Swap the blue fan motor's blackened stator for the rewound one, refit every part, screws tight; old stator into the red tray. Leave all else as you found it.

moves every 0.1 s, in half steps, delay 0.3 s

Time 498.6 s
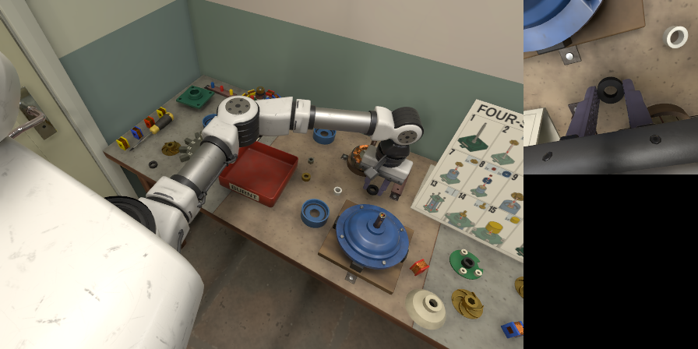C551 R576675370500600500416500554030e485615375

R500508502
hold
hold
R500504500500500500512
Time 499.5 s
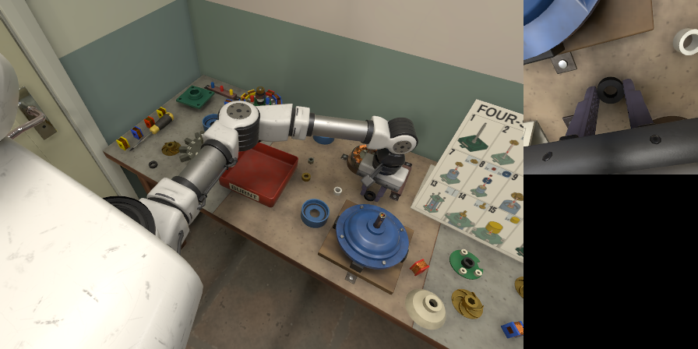C551 R576679370500600500416500554042e485617375

hold
R500482500
R500464502
R500434502
R494414504500498502500
R477404513500486500500
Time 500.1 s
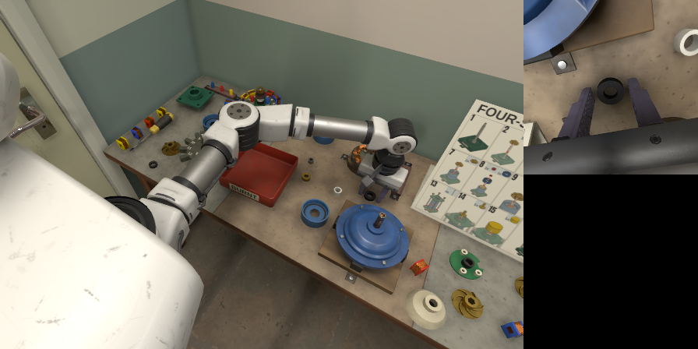C551 R576676370500600500416500554042e485615375

R454410525500474500500
R427438537500460500500
R409466544500450500500e414484526
R400488550500446500500e402498526
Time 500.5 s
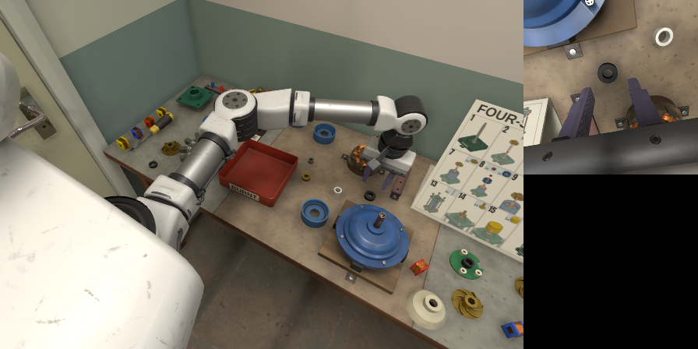C551 R571658373500600500411500546042e480606376

R396496551500444500500
R396500551500444502500
R396500551500444502500
R398500551500444500500
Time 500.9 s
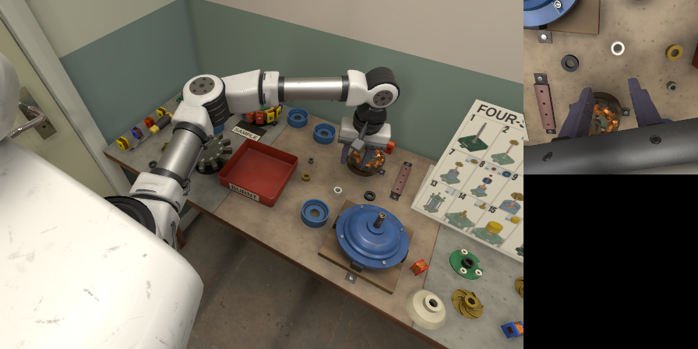C551 R554653381500600501401500516042e461604381

R398500551500444500500
R396500551500444500500
R396500551500444502500
R397500549500444502500
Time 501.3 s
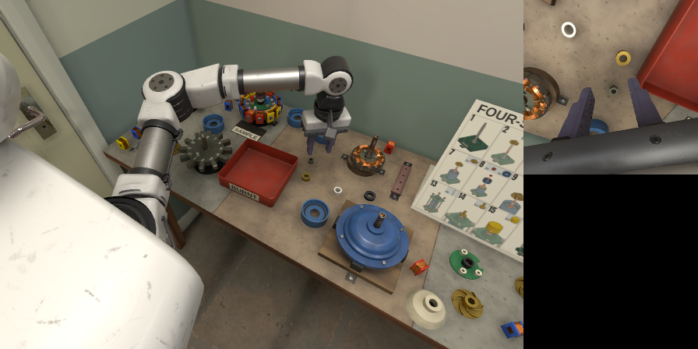C551 R533653393500600501403500475042e440603382

R399500549500444500500
R396500551500444500500
R396500551500444500500
R396500551500444502500
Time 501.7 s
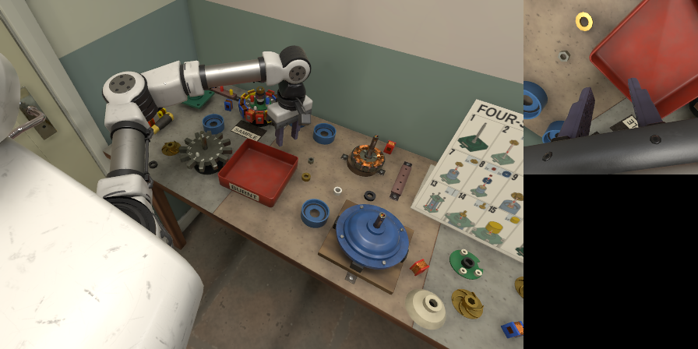C551 R509653405500600500424500435042e422602378

R398500551500444502500
R398500551500444500500
R396500551500444500500
R396500551500444500500
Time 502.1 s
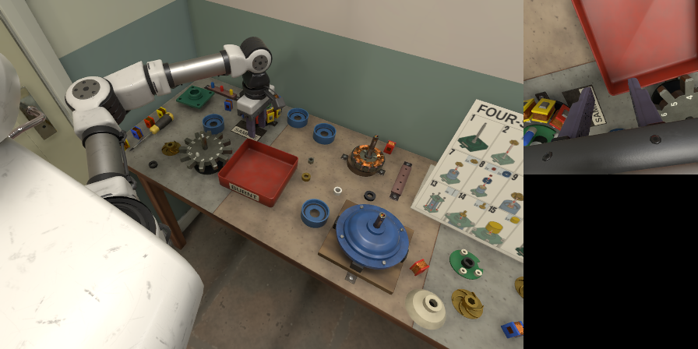C551 R487653416500600500457500410042e408601372

R398500551500444502500
R398500551500444502500
R397500549502444502500
R397500549502444500500
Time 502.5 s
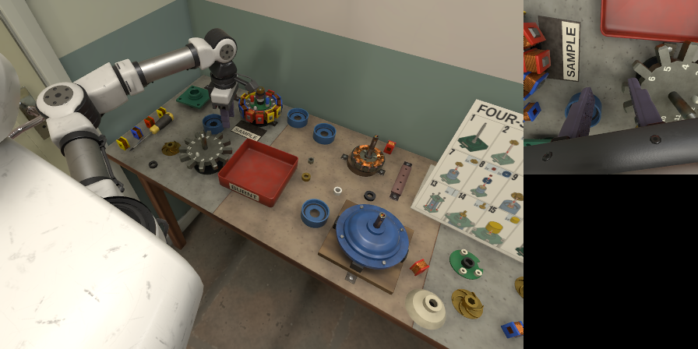C551 R469653425500600500491500400042e398601367

R399500549500444500500
R398502551500444502500
R396502551500444502500
R396500551502444502500
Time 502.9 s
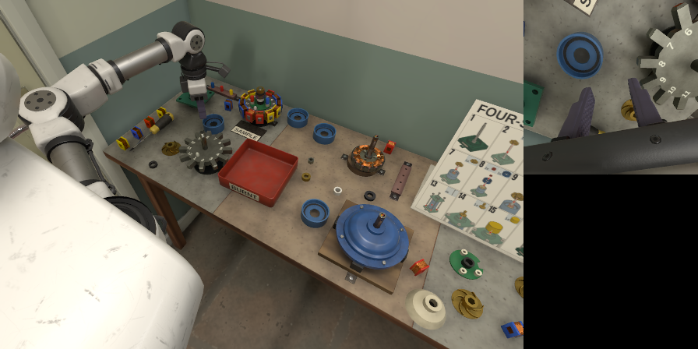C551 R447653436500600500531500405042e393601363

R399504547502444502500
R415520542500452502500
R434536534500464500500
R463542520502480500500
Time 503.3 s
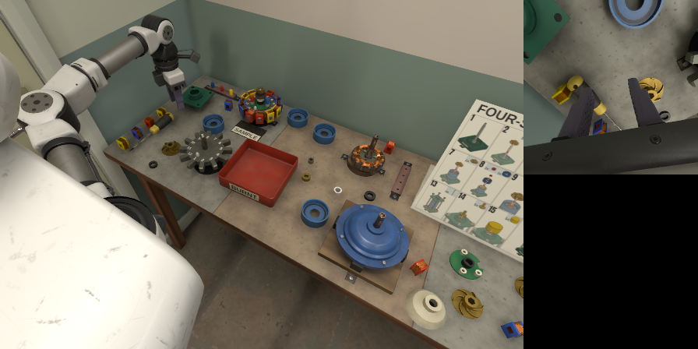C551 R426653447500600500567500425042e393601363

R487538507
R500522500
hold
R500500500
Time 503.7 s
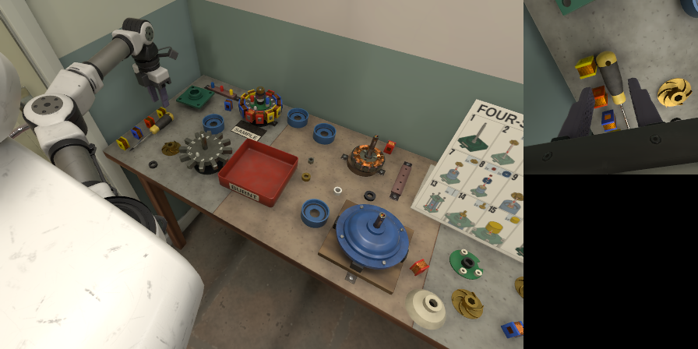C551 R414661453500600500582500442042e394606365

hold
R500502500
R500512498500498500500
R498524496500494500500
R498540494500492500500
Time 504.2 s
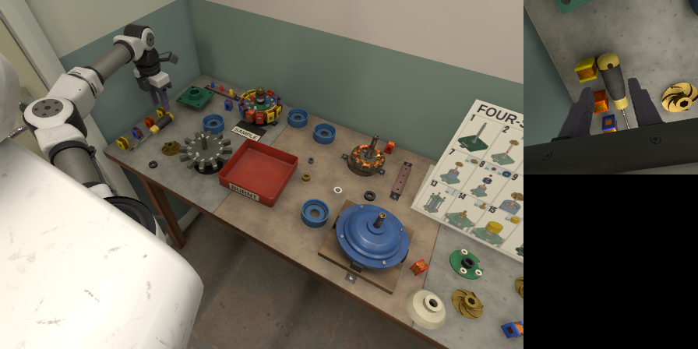C551 R414662453500600500582500442042e393606365

R496552494498492500500
R498556496
R498550498500498500500
R500544498
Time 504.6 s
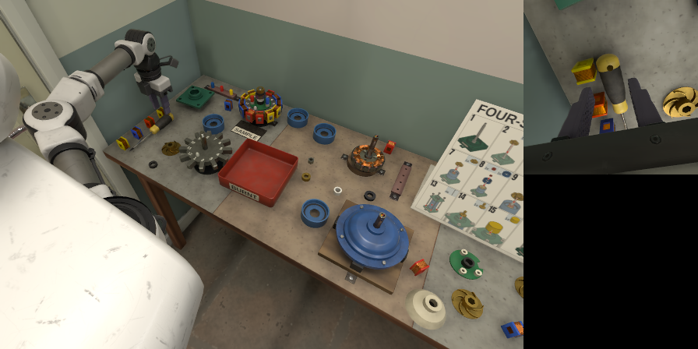C551 R414668452500600500584500445042e392610364

R500530500502500500495
R500516500500500500500
R500512500
hold
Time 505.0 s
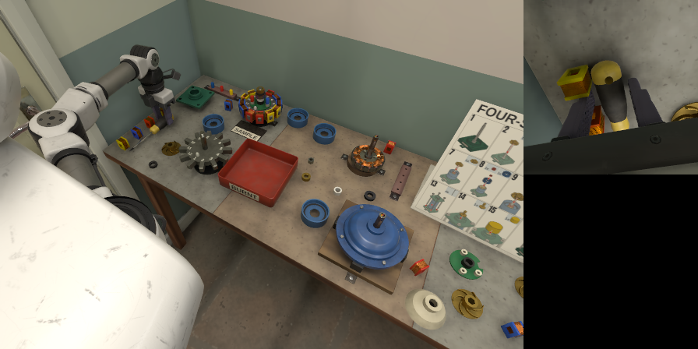C551 R414677452500600500585500447042e391614364

R502512498498500500495
hold
R504512496498500498495
hold
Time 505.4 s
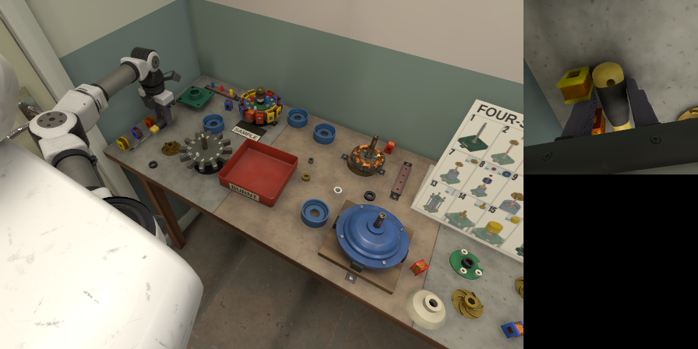C551 R413678452499600501585501447033e391614364

R504512496496500498495
hold
hold
R504498496
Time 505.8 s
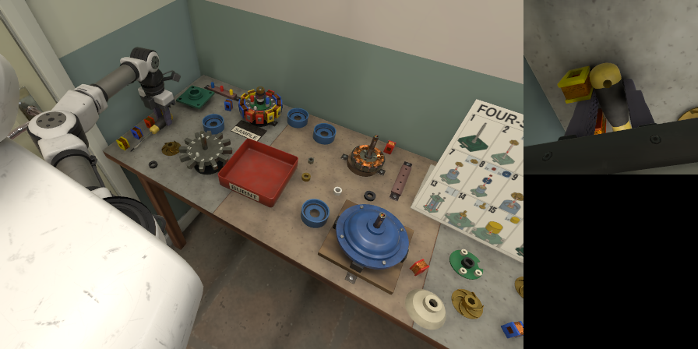C551 R413678452500600501585501447032e391614364

R504478496
R502442498
R500410500
R500392500500502502500
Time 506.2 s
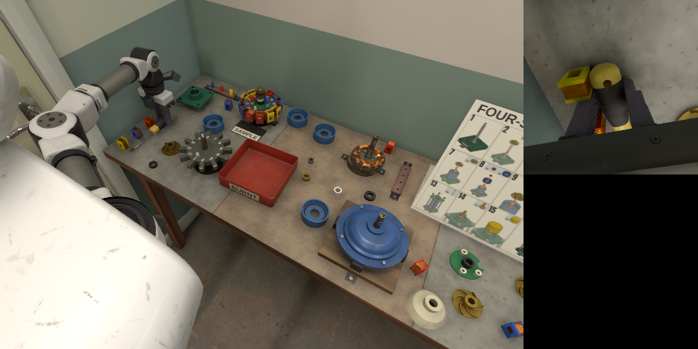C551 R413677452500600500585500447032e391613364

R506390494500504502500
R524402472498516500500
R542422447496528500500e480464475
R555452427494538502500
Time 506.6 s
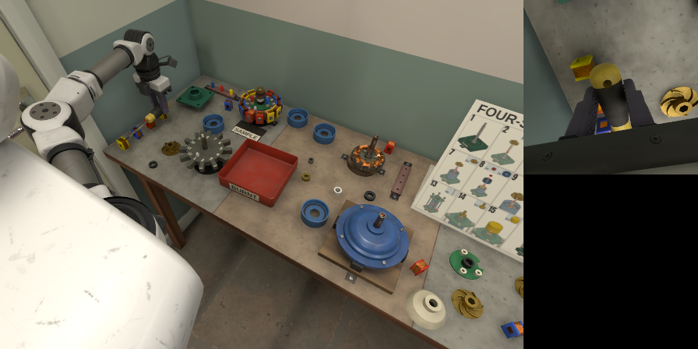C551 R414659452500600500584500447032e393603363

R564476416494544502500
R570490410494548502500
R572490411492548499500
R572492411492548499500
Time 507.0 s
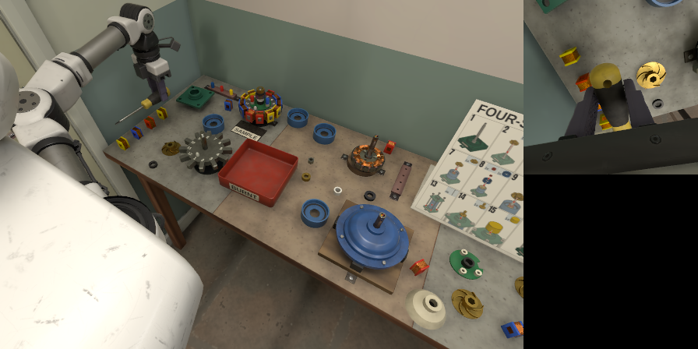C551 R423645440498600498571500430032e387596357

R570494408492548499500
R570492408492548499500
R572492409490548497500
R572492409490548497500
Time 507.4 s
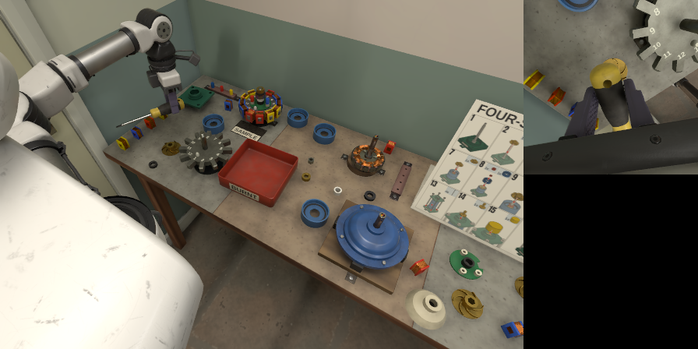C551 R437643421496600495544497410032e383594352

R572492409490548497500
R572492409490548497500
R572492411490548497500
R572492411490548497500
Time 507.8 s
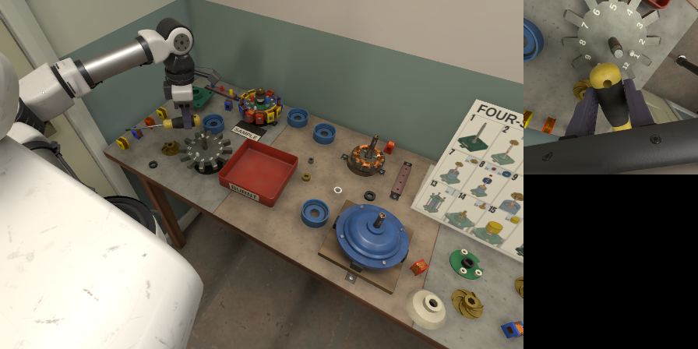C551 R451641402494599491511492401032e383593352

R572492409490546495500
R572492409490546495500
R572492409488548495500
R572492411488548495500
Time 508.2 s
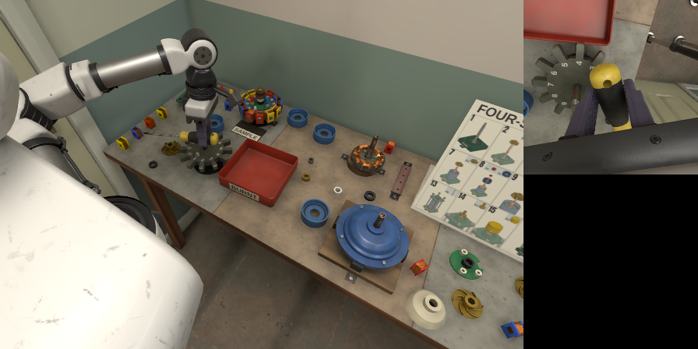C551 R467640381491599487473485405032e388593357

R572492411488546495500
R572492409488546493500
R572492409488546493500
R570492410488546493500
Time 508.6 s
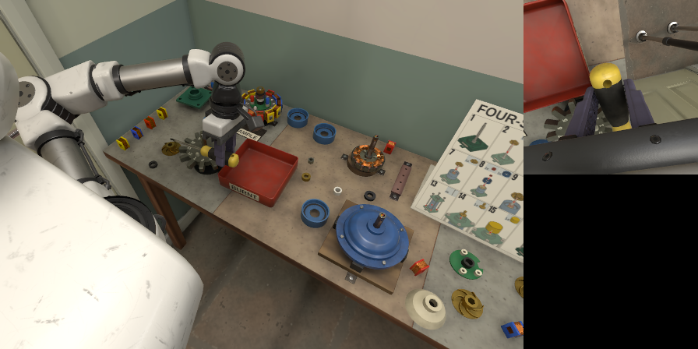C551 R482638362489598483443480421032e398593365

R570492410488546493500
R570492410489546491500
R572492409489546491500e608496531
R572492409489546491500
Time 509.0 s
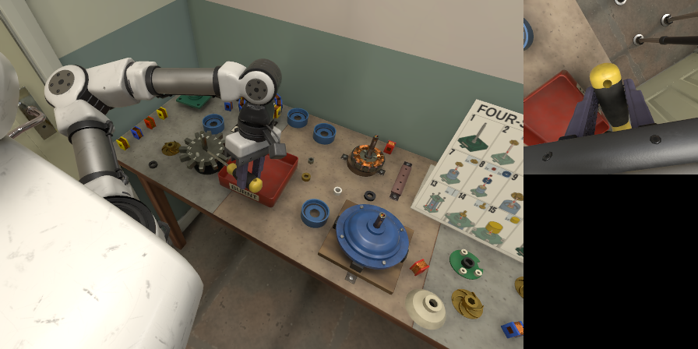C551 R494637345487597480422478442032e416593374

R570492410488544493500
R570492410487544491500
R570492410487544491500
R570492410487544491500
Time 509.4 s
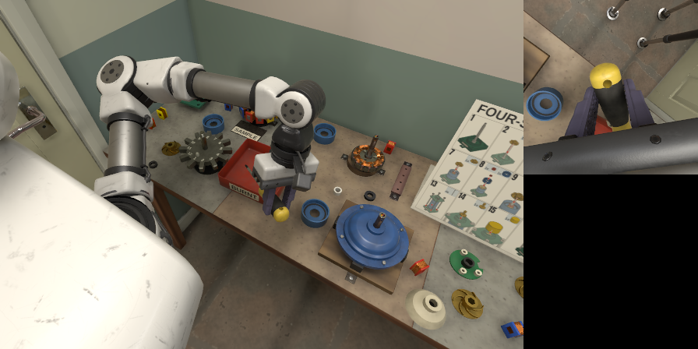C551 R510635323484596477405479477032e440593380

R570492410487544489500
R570492410487544489500
R570492410487544489500e617510466
R570494410487544489500e613506455
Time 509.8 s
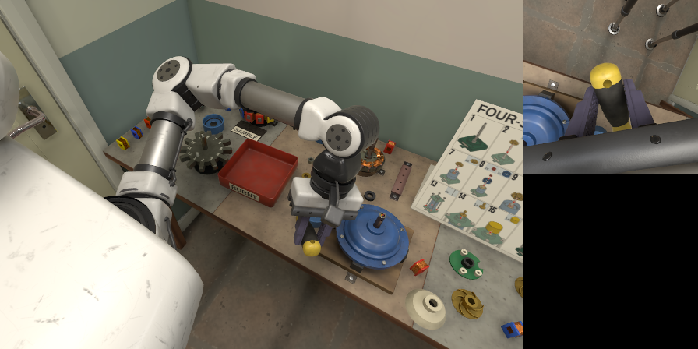C551 R523633307482595473402483507032e467595378

R568498412485542489500
R555522423476534494500
R538552438468526504500
R518578463463514514500
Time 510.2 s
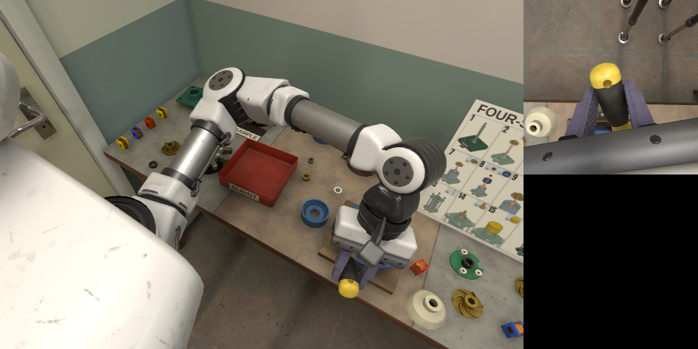C551 R537632288480593470408493539032e491597369

R503584484465504518500
R498568498475500514500
R500546504485500509500
R505530508
